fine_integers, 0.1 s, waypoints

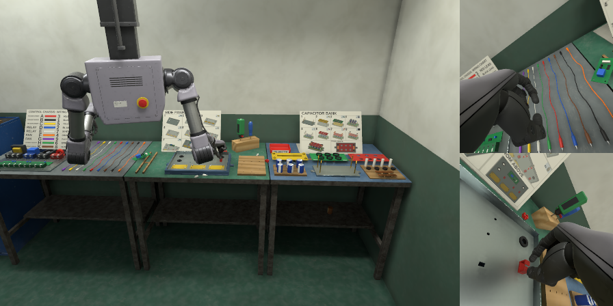R 346 -441 843, -6 -35 -94, 83 -54 15, 1, tips 15 34 124, 21 57 126, 5 44 74, -11 40 66, -27 37 59. L 460 310 1007, 0 0 -100, -100 0 0, 9, tips 15 -30 108, 22 -63 110, 5 -44 74, -11 -40 66, -27 -38 59. Base. Camera -1312 -172 1599, 90 -18 -40, -20 -98 -1
34630,-44057,84253,25157,13144,-3156,123,1540,3417,12440,2131,5712,12575,500,4367,7413,-1129,3990,6613,-2696,3717,5906,46035,31014,100704,22164,-22192,-11,881,1521,-2957,10803,2234,-6305,10969,500,-4370,7435,-1129,-3986,6596,-2709,-3778,5916,0,0,0

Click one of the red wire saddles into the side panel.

34608,-44121,84355,25640,13073,-2581,0,1537,3584,12438,2174,5662,12564,500,4354,7406,-1175,3975,6648,-2675,3721,5915,46074,31018,100733,22170,-22193,-15,823,1510,-2984,10807,2250,-6222,10963,500,-4371,7445,-1130,-3986,6605,-2723,-3714,5883,-7,43,4
